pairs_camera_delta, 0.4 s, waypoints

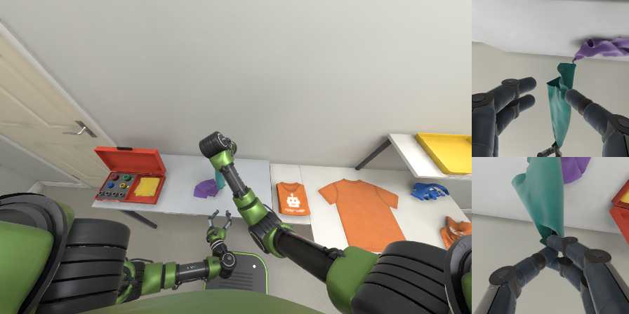R -76 -8 766, -29 20 93, -92 19 -33, 0, tips 0 1 144, 12 5 148, -12 -2 145. L -72 295 819, 16 -57 80, -99 -14 10, 34, tips 0 26 145, 12 -25 147, -12 -25 147. Base. Camera 951, 0 -59 -81

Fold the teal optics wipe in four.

R: position x=-13 y=-7 z=+5 rotation rx=-5.1 ry=+0.4 rz=-13.1 thumb thumb_x=+0 thumb_y=+26 thumb_z=-19 index index_x=+0 index_y=-26 index_z=-15 middle middle_x=+0 middle_y=-18 middle_z=-11 | L: position x=+0 y=+0 z=+0 rotation rx=+0.1 ry=+0.0 rz=+0.0 grip=+1 thumb thumb_x=+0 thumb_y=+0 thumb_z=+0 index index_x=+0 index_y=-1 index_z=-1 middle middle_x=+0 middle_y=+0 middle_z=-1 | base forward=+0 left=+0 turn_left=+0.0
